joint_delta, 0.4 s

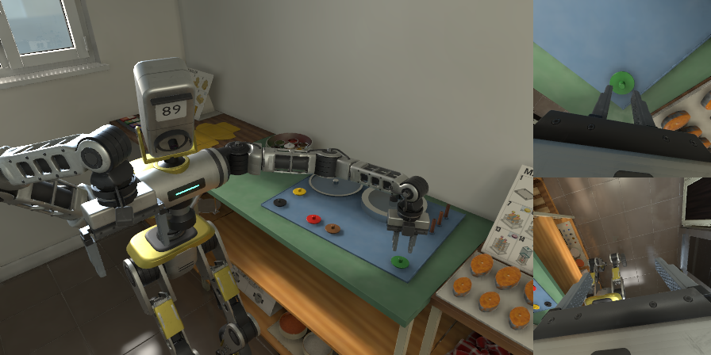R joints -22 140 50 87 -44 104 -145, 386 -254 1202, 0 0 -100, 0 -100 0, 110. L joints 81 51 -72 51 -101 95 124, 537 467 893, -1 0 -100, 82 57 0, 34. Torso joints 357. Base. Camera 945 -394 1641, -67 55 -49, 65 76 -4

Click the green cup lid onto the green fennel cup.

L493495499497499490501500 B500500500
